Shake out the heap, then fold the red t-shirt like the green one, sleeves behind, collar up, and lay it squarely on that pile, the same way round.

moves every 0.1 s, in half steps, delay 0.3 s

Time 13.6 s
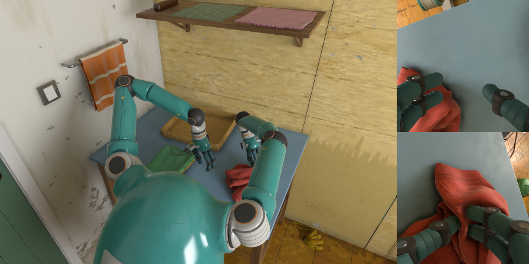C537 R560723478525582448535443426000t500492643i512509645m488509645e562654437 L499698460512599494436513576044t500531646i512470647m488470647e425619489

Rt500523485i500481490m500480490
Rt500525484i500480490m500479489
Ri500479489
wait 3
R500498500504502500500
R503496501509504500500
R504492500514508503500
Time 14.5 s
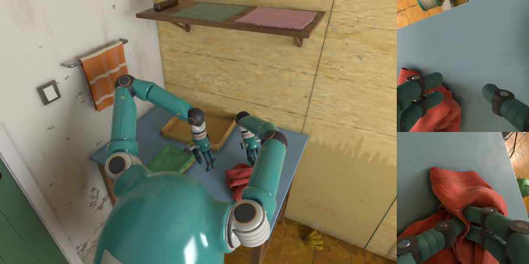C537 R560723478525582448535443426000t500494642i512507644m488507644e562654437 L499698460512599494436513576044t500531646i512470647m488470647e425619489

R505492502519512503500
R508490503521512502500
R508488503521512502500
R508488503521514504500
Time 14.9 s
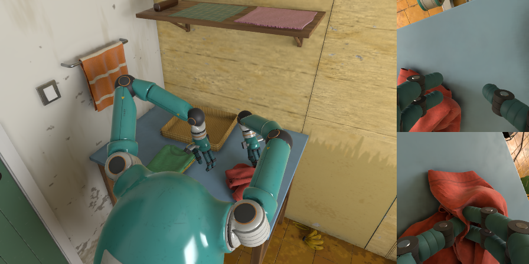C537 R560722478521587456531451419000t500494642i512507644m488507644e567651434 L499698460512599494436513576044t500531646i512470647m488470647e425619489

R507490501522514506500
R507490501522514506500
R508490503519516505500
R508490503519516505500
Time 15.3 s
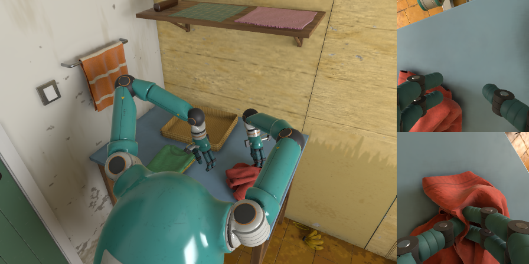C537 R562720479515594468523466409000t500494642i512507644m488507644e575646428 L499698460512599494436513576044t500531646i512470647m488470647e425619489

R507490501520514506500
R507490501521514508500e529482466
R508490503520514506500
R508490503518514507500
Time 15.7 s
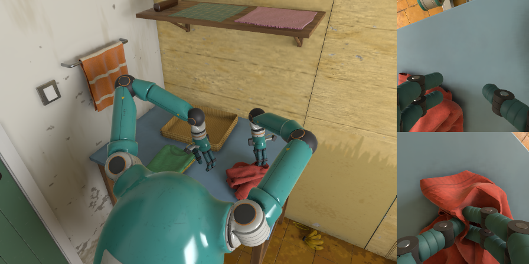C537 R563718480508598482514481403000t500494642i512507644m488507644e582643421 L499698460512599494436513576044t500531646i512470647m488470647e425619489

R507490501517514508500m500480489
R507492501513512505500
R504496500509508505500
R501498502
